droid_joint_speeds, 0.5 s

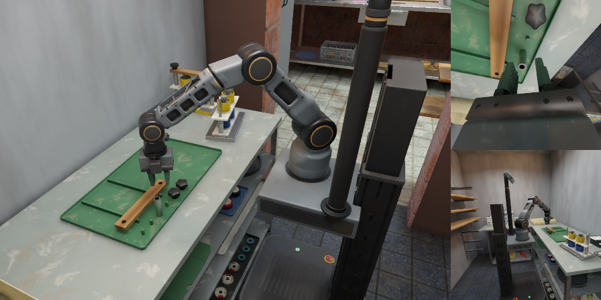R joints -38 35 88 -1 58 100, 462 313 928, 0 -1 -100, -88 -47 0, 34. Torso joints 466. Base. Camera -70 985 1575, 35 -76 -55, -92 -40 -2

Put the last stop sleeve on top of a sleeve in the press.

[-0.09, 0.18, -0.13, 0.01, -0.04, 0.09, 0.64, 0.000, 0.000, 0.000, 0.000]
